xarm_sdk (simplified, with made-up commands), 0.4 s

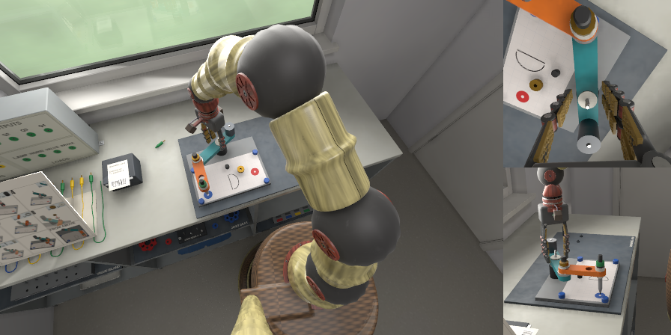R 537 274 114, -1 0 -100, 73 68 0, 53. Camera 40 189 875, 44 -5 -90, -10 -99 0
arm.set_servo_cartesian([537.0, 273.6, 113.9, -179.7, -0.2, 133.0])
arm.set_gripper_position(343)

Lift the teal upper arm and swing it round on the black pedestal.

arm.set_servo_cartesian([536.7, 273.5, 97.2, -180.0, 0.1, 133.0])
arm.set_gripper_position(188)
